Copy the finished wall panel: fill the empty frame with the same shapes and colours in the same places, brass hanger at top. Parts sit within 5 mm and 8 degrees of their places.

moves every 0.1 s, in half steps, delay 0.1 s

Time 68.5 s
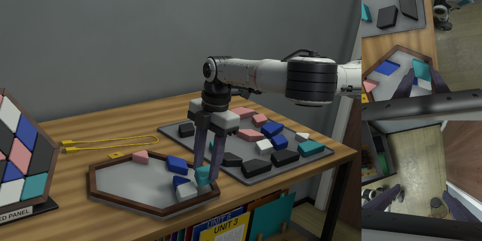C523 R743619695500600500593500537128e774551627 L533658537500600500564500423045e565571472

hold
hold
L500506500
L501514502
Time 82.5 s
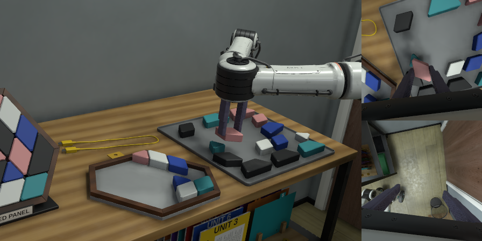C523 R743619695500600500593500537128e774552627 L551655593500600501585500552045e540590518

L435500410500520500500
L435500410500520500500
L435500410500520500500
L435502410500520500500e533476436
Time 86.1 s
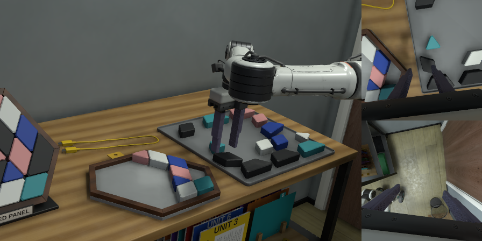C523 R743619695500600500593500537128e774552627 L549659577500600500576500565057e544583501

L515516514
L503504503501496498500
L500500500
hold
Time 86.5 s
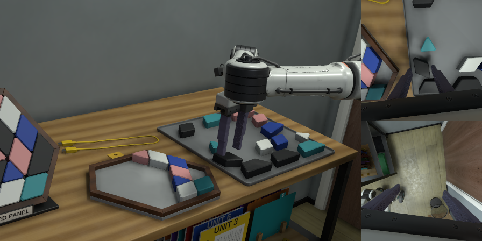C523 R743619695500600500593500537128e774552627 L552662580500600500571500570057e543586506

L500502500
L500512500
L500524500500498500500
L500524500
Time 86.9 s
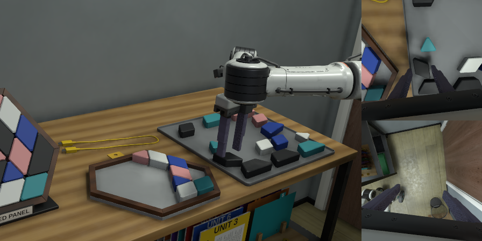C523 R743619695500600500593500537128e774552627 L552664580500600500571500570057e543586506

L500516500
hold
hold
L500500500500500500460
L500500500500500500460
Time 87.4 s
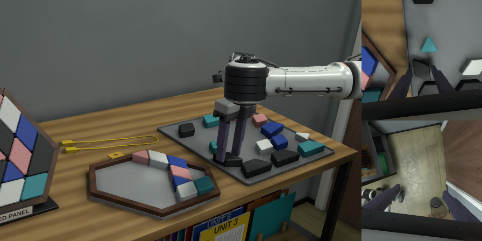C523 R743619695500600500593500537128e774552627 L552667580500600500570500571057e543586506

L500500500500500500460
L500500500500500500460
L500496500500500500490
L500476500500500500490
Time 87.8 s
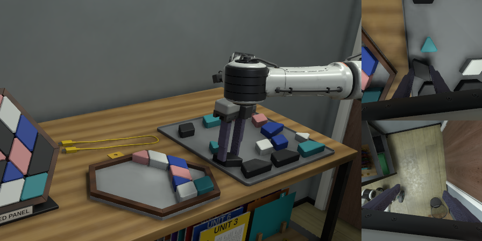C523 R743619695500600500593500537128e774552627 L552667580500600500570500571045e543586506

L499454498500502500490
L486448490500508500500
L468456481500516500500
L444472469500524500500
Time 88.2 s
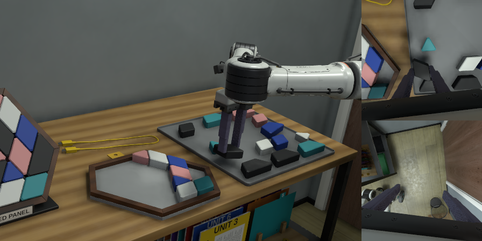C523 R743619695500600500593500537128e774552627 L551659579500600500572500569046e543585504

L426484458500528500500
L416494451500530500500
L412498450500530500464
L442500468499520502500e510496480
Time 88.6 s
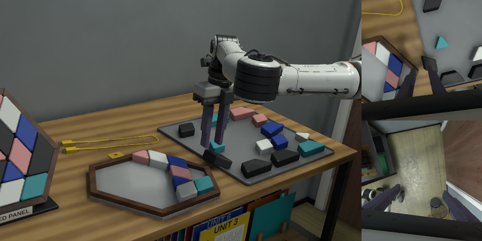C523 R743619695500600500593500537128e774552627 L536655570500600500585500553035e547581496

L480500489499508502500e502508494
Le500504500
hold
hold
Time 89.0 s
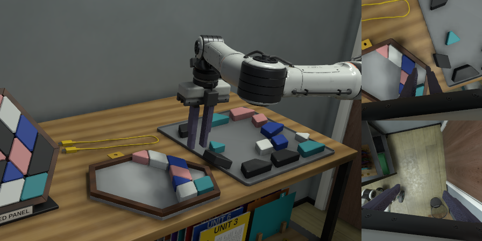C523 R743619695500600500593500537128e774552627 L528654566500600500589500545014e548581494

R500500500 L505500503500498500500
L532496521500490500500
L562494539500480500540
L576496547500474500540
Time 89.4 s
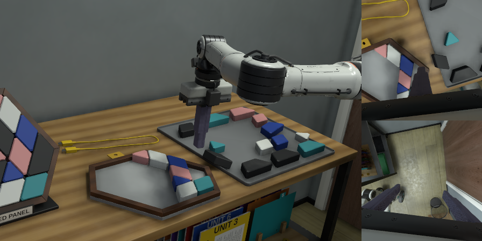C523 R743619695500600500593500537128e774552627 L531654568500600500588500548000e547581495

L571498544500476500540
L543500526500486500540
L514500508501496498540
L502500501501500498540
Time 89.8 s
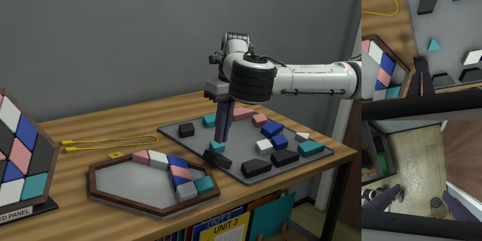C523 R743619695500600500593500537128e774552627 L545654576499600500579501561017e544583501

L500500500500500500520
hold
hold
hold
